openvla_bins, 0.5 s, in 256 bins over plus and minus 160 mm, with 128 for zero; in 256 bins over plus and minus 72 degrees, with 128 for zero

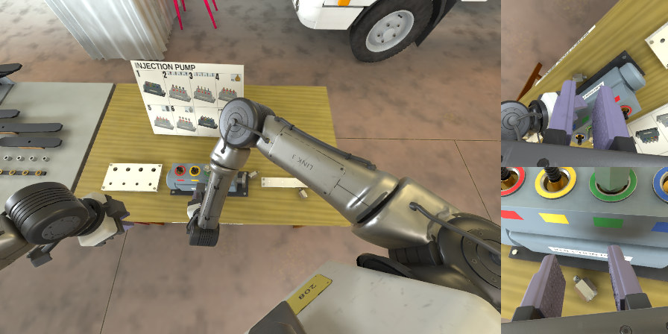R -168 99 661, -21 -50 84, 97 -24 10, 44. L -318 136 449, 0 38 93, -56 -77 31, 20. Base. Camera 786, 0 -38 -93

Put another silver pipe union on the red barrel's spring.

124 148 154 118 119 93 120 128 128 128 128 128 128 54 128 128 128
